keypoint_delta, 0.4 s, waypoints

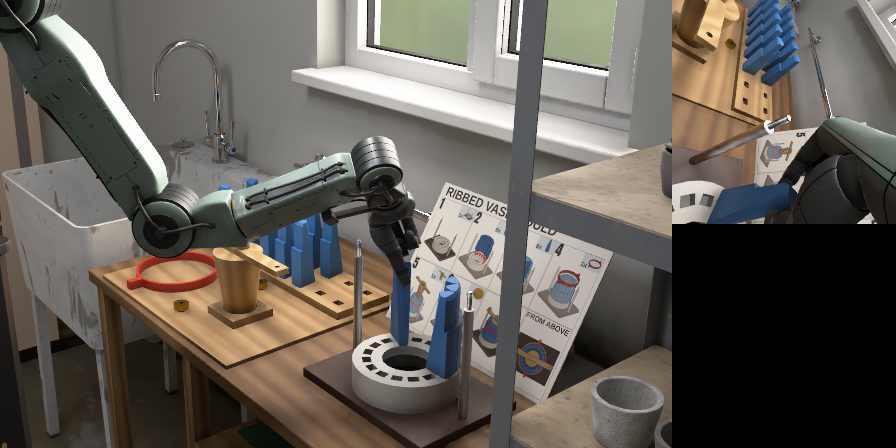R 118 616 1399, 34 94 -3, -5 5 100, 10, tips 20 35 148, 21 76 150, 8 53 88, -13 49 78. Camera 814, 0 35 94, 100 0 0

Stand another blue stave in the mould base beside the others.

R500497501500501508501500488t502520494i503481494m500500494r500500494
